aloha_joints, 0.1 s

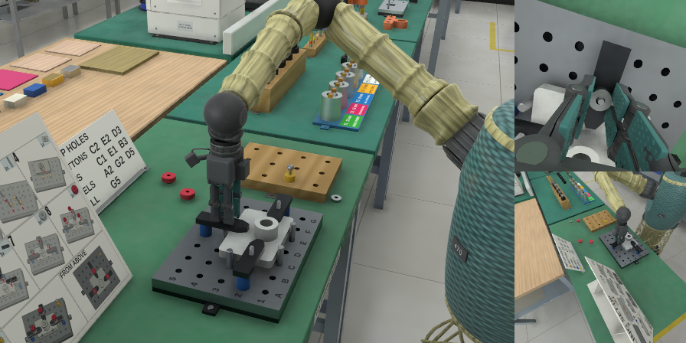R joints 131 44 52 115 -66 -74 -94, 658 -189 108, -1 0 -100, -48 -88 0, 24. Torso joints 584. Base. Camera 788 909 815, -16 -86 -48, -99 16 3
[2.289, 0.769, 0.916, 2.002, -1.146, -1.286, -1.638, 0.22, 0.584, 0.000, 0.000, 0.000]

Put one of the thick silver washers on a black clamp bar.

[2.286, 0.770, 0.911, 2.007, -1.154, -1.277, -1.635, 0.17, 0.584, 0.000, 0.000, 0.000]
